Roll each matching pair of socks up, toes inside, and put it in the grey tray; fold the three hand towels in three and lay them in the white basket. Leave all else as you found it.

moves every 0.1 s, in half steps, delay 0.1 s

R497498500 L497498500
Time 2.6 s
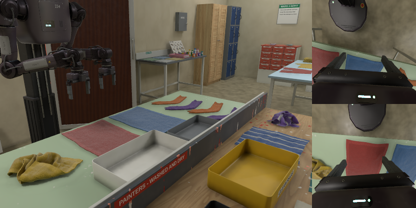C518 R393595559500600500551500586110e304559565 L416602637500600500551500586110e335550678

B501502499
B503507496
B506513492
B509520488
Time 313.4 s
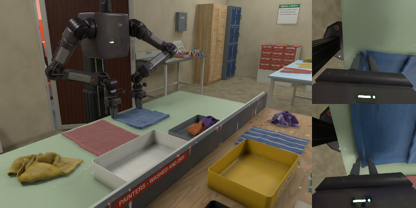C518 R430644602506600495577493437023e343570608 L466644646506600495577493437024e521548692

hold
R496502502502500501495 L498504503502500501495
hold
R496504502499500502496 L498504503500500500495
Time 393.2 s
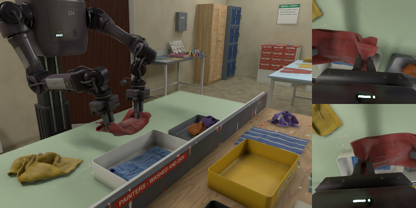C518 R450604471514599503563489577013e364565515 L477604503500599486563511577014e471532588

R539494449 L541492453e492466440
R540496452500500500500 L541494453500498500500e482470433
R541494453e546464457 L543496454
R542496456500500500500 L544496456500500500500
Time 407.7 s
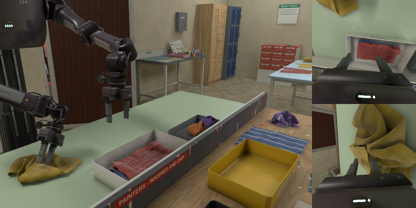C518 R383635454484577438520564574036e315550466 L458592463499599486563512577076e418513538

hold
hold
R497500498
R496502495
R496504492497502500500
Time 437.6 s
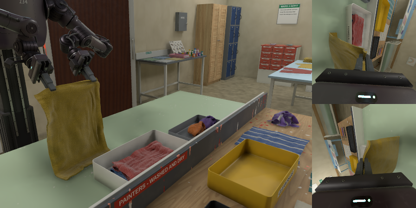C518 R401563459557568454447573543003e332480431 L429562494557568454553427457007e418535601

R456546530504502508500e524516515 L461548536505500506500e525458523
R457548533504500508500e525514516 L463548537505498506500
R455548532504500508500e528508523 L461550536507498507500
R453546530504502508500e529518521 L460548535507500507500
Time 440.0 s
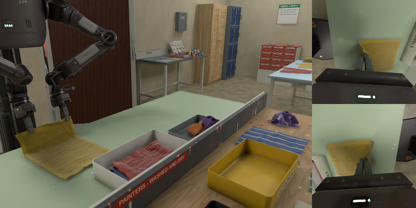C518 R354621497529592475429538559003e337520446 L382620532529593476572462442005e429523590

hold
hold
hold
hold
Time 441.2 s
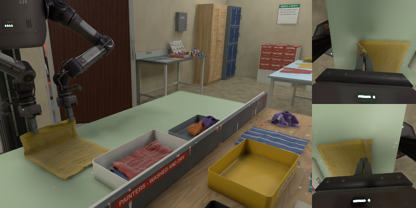C518 R361619493513599490423516561003e334511438 L389620528512599489577484439005e421532600

R524502480513498517500 L525504486515498516500e509500457
R524506480513498517500 L523508485514500515500e511496458
R526512482513498517500 L525512486512500514500
R524516480511498515500 L525514486512500514500
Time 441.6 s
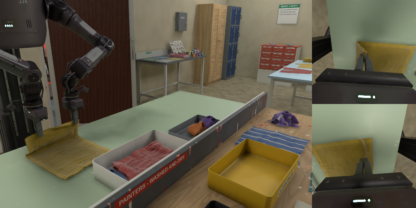C518 R367621489500600500421500561003e334508437 L395621524499600500579501439005e422532592

R524518480511500515500 L524516488512500514500
R523520482511500515500 L524520488514498515500e507496453
R520520482510498517500 L522520486511498515500e510488448
R520520482511498515500 L521520488511500513500e512484447
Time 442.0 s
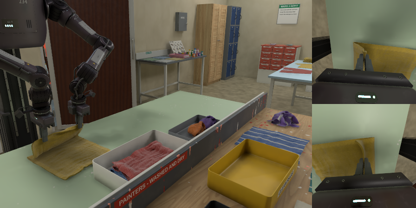C518 R373625485489599509421485560003e337510440 L400625521487599510579516441005e423532584

R521520485509498514500 L523520489509500511500e508486449
R518522486508498513500 L521520488509500511500e499494450
R518524486506500512500 L520522490509500509500
R516526485507500510500 L519526491507500507500
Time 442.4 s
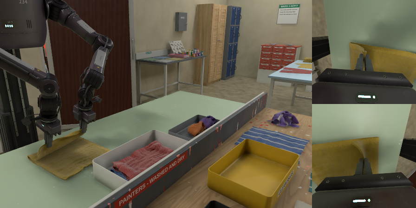C518 R379630482478596516423473557003e342513446 L405630518478596517577528443005e424530574

R515528486507498510500 L519528491509500509500
R515530486507498510500 L519528491509500509500
R514528488505500511500 L517526493507500507500
R510524490504500508500 L514526495505500506500
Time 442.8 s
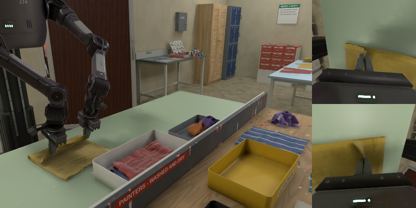C518 R383636479471593522425463555003e348518456 L409636516470593522575537445005e420531563

R505518494504498505500 L508520499504500505500
R502510497502498504500 L506510499503500502500
hold
R496496499
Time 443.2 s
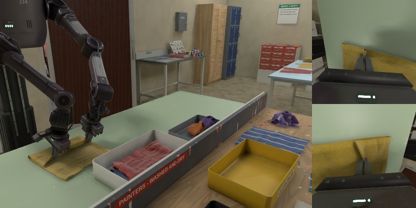C518 R385640477467591524426459553003e353524471 L411640514466591524574541447005e415532554

R494496498
hold
hold
R494496501500500500540 L499498504500502500540
R494496501500500500540 L499498504500502500540
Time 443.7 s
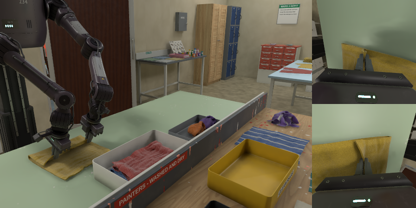C518 R385640477467591524426459553003e353525473 L411640514467591524574541447005e415532553

R493496500498500499540 L498498503500500500540
R492496501498500499540 L498498503501500498540
R493496503500500500540 L496498502500500500527
R494498501500500500529
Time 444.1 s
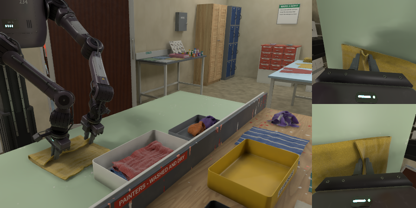C518 R385640477467591524426460554017e353525471 L411640515467591524574541446033e415532553

hold
R495496504
hold
R494496501
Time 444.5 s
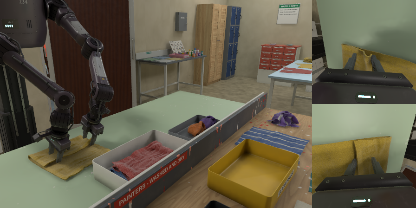C518 R385640477467591524426459554046e353525472 L411640515467591524574541446046e415532553

R493496500500502500500
R486498502498506499500 L495496504500506497500
R486492505498510496500 L492492504496510495500
R496476502494508491500 L496478502493508493500
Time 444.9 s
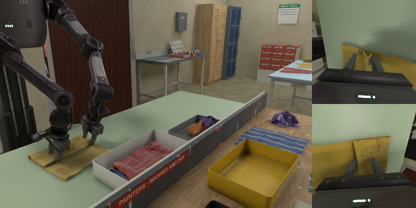C518 R385640477468592524427460555046e352524469 L411640515468591525573541445046e416532554

R506464495491504489500 L502466497491504489500
R514460491489502487500 L511462491489502487500
R517462487491500489500 L518464486491502489500
R518468481493500493500 L522468484491500491500
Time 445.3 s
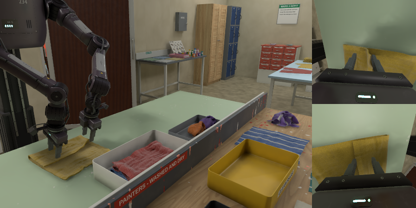C518 R386634476476595519427469561046e347518455 L412634514476595520573531439046e422530563

R521474478495500494500 L523474482493500493500
R520478475495500494500 L527478480495500494500
R523480472493500493500 L528478476495500494500
R523480468493500493500 L529480474495500494500
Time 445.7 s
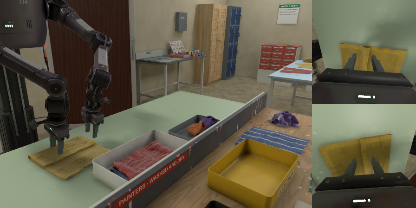C518 R391628472482597515425476562046e346514451 L418628510482597515575523438046e425527565

R525480466496500492500 L533482472493500493500
R528482461496500492500 L537482470494500491500
R529486460493500493500 L538484468496500492500
R532488456493500493500 L540488465495500494500
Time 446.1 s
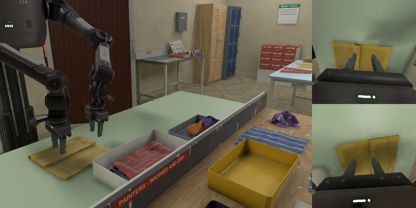C518 R398624464487599511424483563046e347511449 L426625504487599510576516437046e426524562

R534490453495500494500 L543490464493500493500
R532492452495500494500 L543492464493500493500
R529494457495500494500 L539494469495500494500
R521494468496500495500 L529496477
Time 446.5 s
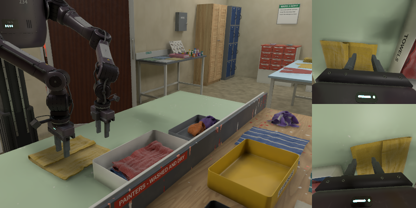C518 R405622453492599506423490563046e349510452 L435623495492599506576510436046e425522556

R511496481498500496500 L516496485498500496500
R503498490 L506498495
R497498498
hold
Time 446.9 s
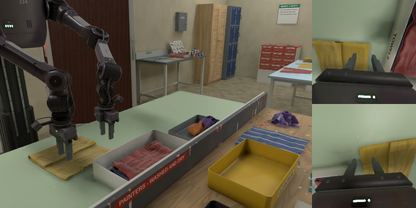C518 R409622448495600505423493563046e351511454 L440622491495600505577507436046e424521552

L496496502
hold
hold
R493498503 L497498500
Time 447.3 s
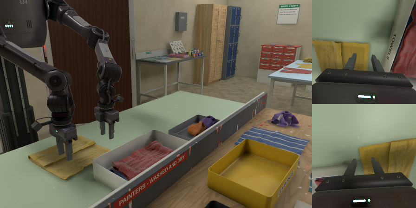C518 R409622448495600504423493563046e351511454 L440622491495600505577507436046e424520552

R492498501 L496500499
hold
hold
hold
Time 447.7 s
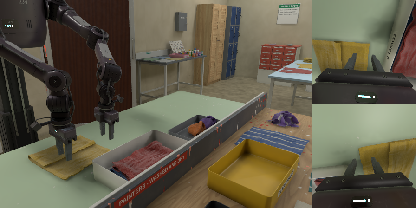C518 R409622448495600504423493563046e351511454 L440623491495600505577507436046e423521552

R494502501 L496502502
R494514501e507518510 L496514502e497512488
R495532504e507536510 L496532502e497530488
R495544504e508550513 L499544502e494542488
R497546500e507552517 L499546502e491544486
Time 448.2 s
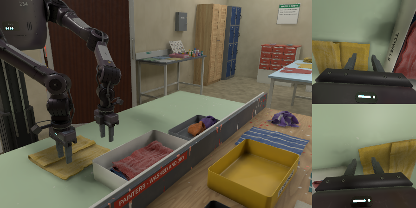C518 R409626448495600504423493563046e351514454 L440627491495600505577507436046e423524551

R496544502e507550517 L498544503e489542487
R495534504e505542511 L496534502e494538491
R493518503e502530497 L496518502e502530497
R494504501
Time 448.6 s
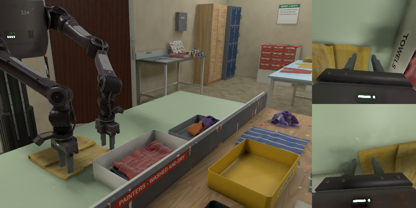C518 R409636448495600505423493563046e351524455 L440637491495600505577507436046e422533551

hold
hold
hold
hold
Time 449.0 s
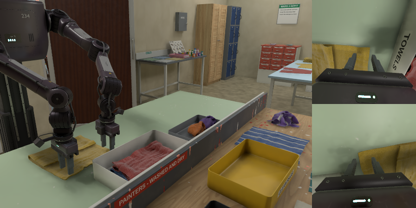C518 R409637448495600504423493563046e351525454 L440637491495600505577507436046e423535551

R496502502 L496504502
R496508502 L496508502
R496516502 L496514505
R495522504 L496520505
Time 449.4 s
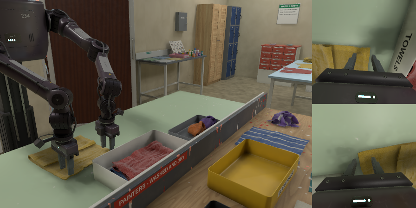C518 R409638448495600504423493564046e351526455 L440639491495600505577507436046e423535551

R496524505 L496522505
R498520503 L496520505
R496512505 L495514504
R495506504 L496508505500498500500
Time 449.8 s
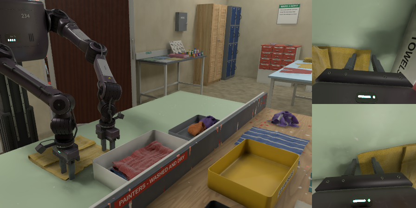C518 R409644448495600505423493563046e353531461 L440644491495600505577507436046e420537549

L498504503
hold
hold
R493500503499500502495 L498504503500500500495
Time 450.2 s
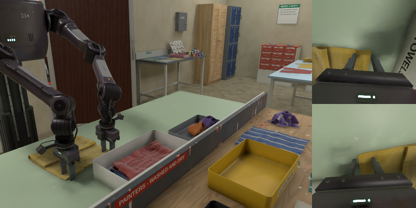C518 R409644448495600504423493563046e354532464 L440644491495600504577507437046e420537548

hold
hold
L498504503502500501500
hold
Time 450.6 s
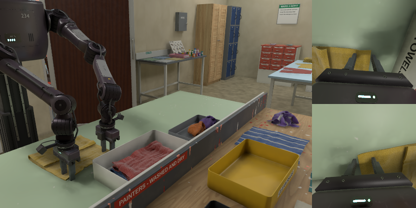C518 R409644448494600504423493563045e354532464 L440644491495600504577507437046e420538548

R494500501500500500495 L495504504500500500495
L495504504500500500500
R494500501500500500495 L495504506500500500495
hold
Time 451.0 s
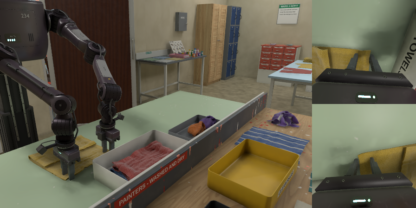C518 R409644449494600504423493563036e354532465 L440644491495600504577507437036e419537548

R493500503500500500495 L496504505500500500495
hold
R494500501500500500495 L498504503500500500495
hold
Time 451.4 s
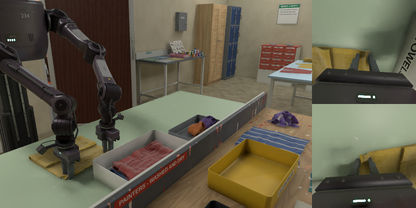C518 R409644449494600504423493563027e354532466 L440644492494600504577507437027e420538548

R494500501498500499495 L499504502500500500495
hold
R493502500501500498495 L499504502500500497495
hold
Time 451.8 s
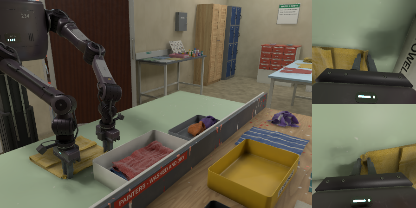C518 R409644449494600504423493563018e354532465 L440644492493600505577508437018e419537547

R494502501500500500496 L499504502498500499496
hold
R493502503498500499497 L499504502500500500496
hold
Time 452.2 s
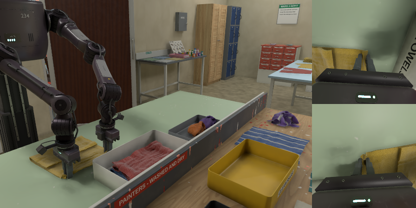C518 R410644449494600505423492563012e354533466 L440644492494600505577508436013e419537548

R493502500500500500497
hold
L498504503498500499497
hold
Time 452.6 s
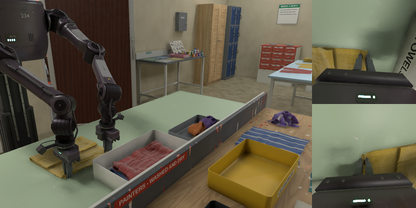C518 R409644449494600505423493563007e354532465 L440644492494600505577508436011e419537547

L499506502498500499497
hold
hold
hold
R492496501 L498498503501498498500
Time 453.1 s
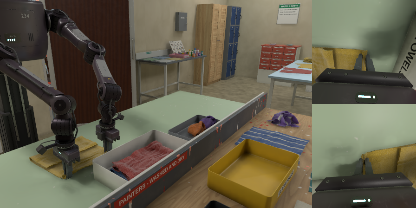C518 R409644449494600505423493563007e354532465 L440644492494600504577508436010e419537548

R490486503 L496488505
R488472503500500500497 L490476507
R484460508 L486464509498500499497
R479458512498500499500 L482460512
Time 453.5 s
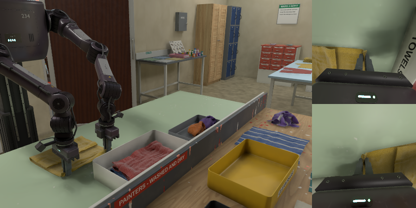C518 R408641449494600504423493563007e352529458 L439641492494600505577508437006e422537551

R477460515497500498500 L479460515498500496500
R474462516496500495500 L475462517496500495500
R473464517496500495505 L473464520498500496500
R470466520498500496500 L470468520498500496500
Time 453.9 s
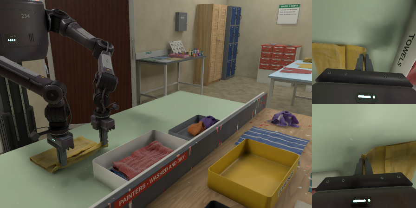C518 R404632452497600502423497563006e345522445 L435632495497600503577504437005e427535560

R468470521498500496500 L469472519496500495505
R468476521495500494500e477480474 L468478521495500494500
R466480523493500493500 L468480521495500494500
R466482523493500493500 L465482524493500493500
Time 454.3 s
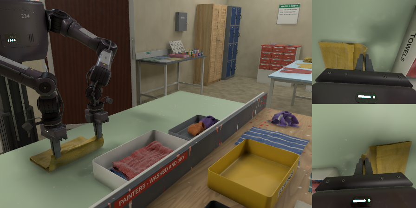C518 R397626457501600499422502563006e338517437 L428627499501600500578499437005e430535569

R464484523493500493500 L465486524491500491500
R462488525493500490500 L465490524491500491500
R464494523493500490500 L466492523493500490500
R466502523491500489500 L466500523491500489500
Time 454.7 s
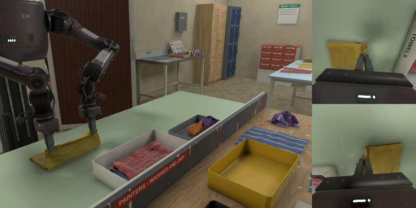C518 R390623462508599493423511563006e331515432 L421624505508599494577490437005e431535578

R468508521488500486500 L468508521488500486500e499502529
R468514521486500485500 L468516521487500483500
R468520521486500485500 L470518520487500483500
R470522520487500483500 L470522520487500483500
